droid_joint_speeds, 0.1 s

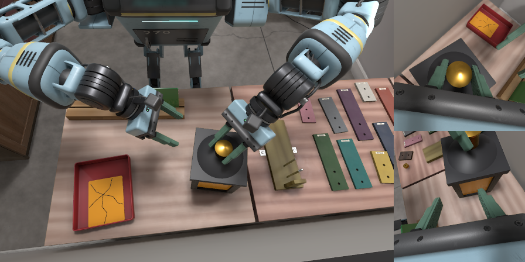R joints 137 35 -91 104 -70 50 -13, 528 3 963, 13 68 -72, 98 -18 1, 69. L joints -23 138 65 100 119 -43 -8, 600 111 980, 35 -56 -75, -84 -54 1, 42. Torso joints 289. Base. Camera 765 15 1474, -41 8 -91, 7 100 5

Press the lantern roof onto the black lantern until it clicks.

[0.00, 0.00, 0.00, 0.00, 0.00, 0.00, 0.00, 0.37, -0.05, 0.00, -0.04, 0.02, -0.05, 0.08, 0.00, 0.71, 0.000, 0.000, 0.000, 0.00]
